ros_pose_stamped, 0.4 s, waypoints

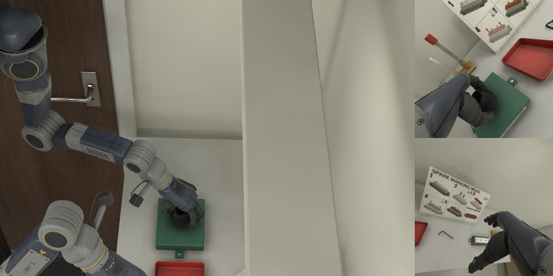R 566 -174 402, 0 0 -100, 100 0 0, 96, tips 15 -12 123, 21 106 124, 4 106 125, -13 107 122, -28 104 102. L 483 214 52, -1 0 -100, -99 -11 1, 51, tips 15 -13 124, 24 -79 125, 6 -79 125, -10 -40 59, -21 -40 54. Base. Camera 918 -650 1664, -24 56 -79, 91 42 2
right_pose: {position: {x: 0.5657, y: -0.1745, z: 0.4024}, orientation: {x: -0.707, y: -0.707, z: 0.001, w: 0.001}}
right_gripper: {position: 0.0960}
right_thumb: {thumb_x: 0.0149, thumb_y: -0.0119, thumb_z: 0.1231}
right_index: {index_x: 0.0211, index_y: 0.1056, index_z: 0.1242}
right_middle: {middle_x: 0.0039, middle_y: 0.1062, middle_z: 0.1253}
right_ring: {ring_x: -0.0125, ring_y: 0.1067, ring_z: 0.1216}
right_little: {little_x: -0.0281, little_y: 0.1044, little_z: 0.1022}
left_pose: {position: {x: 0.4829, y: 0.2136, z: 0.0517}, orientation: {x: 0.746, y: -0.666, z: -0.004, w: 0.002}}
left_gripper: {position: 0.0508}
left_thumb: {thumb_x: 0.0153, thumb_y: -0.0133, thumb_z: 0.1245}
left_index: {index_x: 0.0239, index_y: -0.0788, index_z: 0.1254}
left_middle: {middle_x: 0.0060, middle_y: -0.0793, middle_z: 0.1252}
left_ring: {ring_x: -0.0098, ring_y: -0.0401, ring_z: 0.0588}
left_little: {little_x: -0.0215, little_y: -0.0401, little_z: 0.0537}
base: {forward: 0.0000, left: 0.0000, turn_left: 0.000}

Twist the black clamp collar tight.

right_pose: {position: {x: 0.5660, y: -0.1741, z: 0.4022}, orientation: {x: -0.707, y: -0.707, z: 0.000, w: 0.000}}
left_pose: {position: {x: 0.4838, y: 0.2136, z: 0.0517}, orientation: {x: 0.453, y: -0.891, z: -0.003, w: -0.001}}
left_gripper: {position: 0.0363}
left_thumb: {thumb_x: 0.0174, thumb_y: -0.0425, thumb_z: 0.1182}
left_index: {index_x: 0.0226, index_y: -0.0642, index_z: 0.1232}
left_middle: {middle_x: 0.0059, middle_y: -0.0659, middle_z: 0.1219}
left_ring: {ring_x: -0.0098, ring_y: -0.0415, ring_z: 0.0565}
left_little: {little_x: -0.0217, little_y: -0.0419, little_z: 0.0506}
base: {forward: -0.0002, left: -0.0001, turn_left: 0.000}
